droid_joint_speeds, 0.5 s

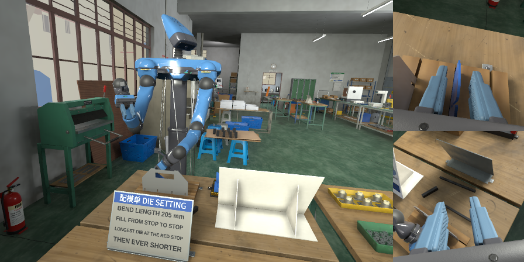R joints 10 35 117 31 -107 162, 644 -201 1302, 67 39 -64, 50 -86 0, 32. L joints -18 32 52 50 -81 90, 560 -115 952, -14 -74 -65, -98 19 0, 32. Torso joints 791. Base. Camera 1745 104 1484, -97 3 -22, 2 100 4

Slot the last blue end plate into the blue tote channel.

[0.00, 0.00, 0.00, 0.00, 0.00, 0.00, 0.66, 0.00, 0.00, -0.01, 0.00, 0.00, 0.00, 0.97, 0.000, 0.000, 0.000, 0.000]
